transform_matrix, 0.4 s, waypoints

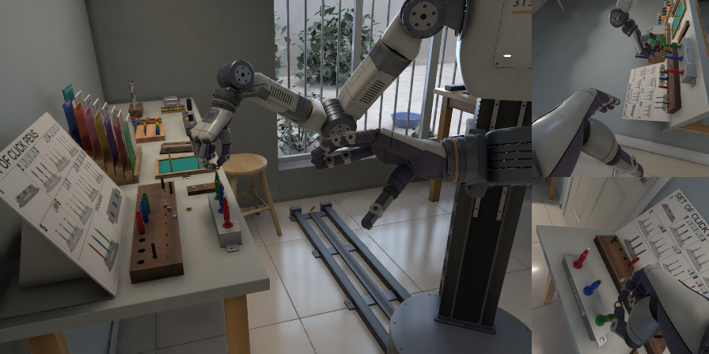R 340 -638 117, 0 0 -100, 96 -30 0, 2, tips 17 34 106, 19 57 108, 6 44 69, -10 41 62, -21 40 56. L 563 -299 208, 48 -71 -52, 51 71 -49, 96, tips 15 12 123, 21 -106 124, 4 -106 125, -13 -107 122, -28 -104 102. Base. Camera 1085 -207 453, -85 -35 -39, -36 93 -4
right matrix: 0.296 0.955 0.000 0.340 0.955 -0.296 0.003 -0.638 0.003 -0.001 -1.000 0.117; gripper: 0.002; thumb: 0.017 0.034 0.106; index: 0.019 0.057 0.108; middle: 0.006 0.044 0.069; ring: -0.010 0.041 0.062; little: -0.021 0.040 0.056
left matrix: -0.710 0.514 0.482 0.563 0.031 0.706 -0.707 -0.299 -0.704 -0.487 -0.517 0.208; gripper: 0.096; thumb: 0.015 0.012 0.123; index: 0.021 -0.106 0.124; middle: 0.004 -0.106 0.125; ring: -0.013 -0.107 0.122; little: -0.028 -0.104 0.102
base: 0.000 0.000 0.000

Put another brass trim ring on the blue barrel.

right matrix: 0.196 0.981 0.004 0.385 0.981 -0.196 0.002 -0.609 0.003 0.004 -1.000 0.112; gripper: 0.000; thumb: 0.017 0.035 0.105; index: 0.019 0.054 0.107
left matrix: -0.710 0.514 0.481 0.563 0.031 0.706 -0.707 -0.299 -0.703 -0.487 -0.517 0.208
